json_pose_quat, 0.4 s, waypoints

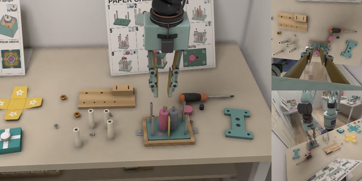R 554 -631 159, 1 0 -100, -3 -100 0, 31. Base. Camera -322 -510 869, 77 -3 -63, -5 -100 0
{"arm": {"position": [0.554, -0.631, 0.159], "rotation": [0.001, 1.000, -0.014, 0.003], "gripper": 0.031}, "base": [0.000, 0.000, 0.000]}

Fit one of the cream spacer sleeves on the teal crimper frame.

{"arm": {"position": [0.508, -0.479, 0.131], "rotation": [-0.001, 0.992, -0.123, 0.000]}}
